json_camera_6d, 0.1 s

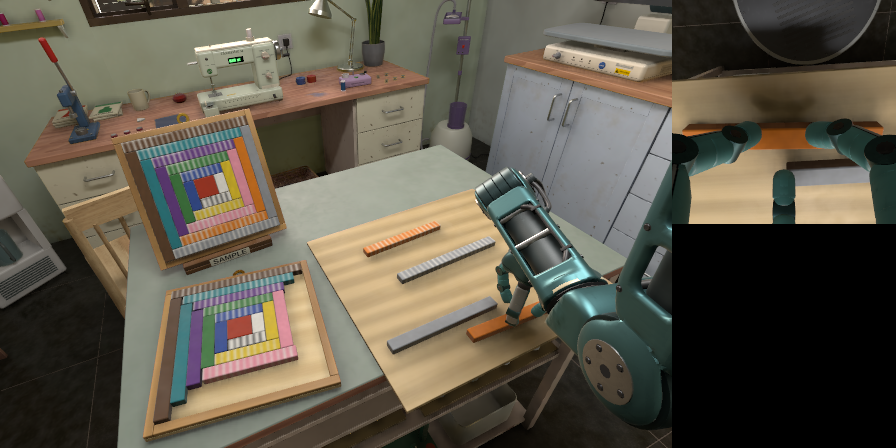R 325 148 643, 7 80 60, -98 -6 18, 40, tips 0 -28 153, 24 14 152, -24 14 152. Base. Camera 583, -7 -80 -60
{"arm": {"position": [0.325, 0.148, 0.643], "rotation": [-0.181, 0.598, -0.781, -0.981, -0.056, 0.184], "gripper": 0.040, "thumb": [0.000, -0.028, 0.153], "index": [0.024, 0.014, 0.152], "middle": [-0.024, 0.014, 0.152]}, "base": [0.000, 0.000, 0.000]}

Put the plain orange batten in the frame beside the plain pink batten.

{"arm": {"position": [0.327, 0.168, 0.658], "rotation": [-0.185, 0.598, -0.780, -0.981, -0.059, 0.187], "gripper": 0.040, "thumb": [0.000, -0.028, 0.153], "index": [0.025, 0.015, 0.153], "middle": [-0.024, 0.014, 0.153]}, "base": [0.000, 0.000, 0.000]}
